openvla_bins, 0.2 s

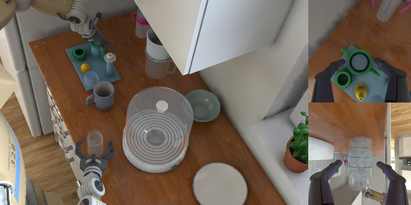R -212 149 1648, -5 -57 82, -100 -4 -9, 88, tips 0 -53 146, 0 51 147. L -234 -253 1889, 12 15 98, 90 41 -17, 74, tips 0 45 146, 0 -45 146. Base. Camera 1537, 9 -55 -83

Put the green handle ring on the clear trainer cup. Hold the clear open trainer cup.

128 128 128 128 128 128 177 128 128 128 128 128 128 128 128 128 128 128 129 149 128 128 128 128 128 128 128 128 128
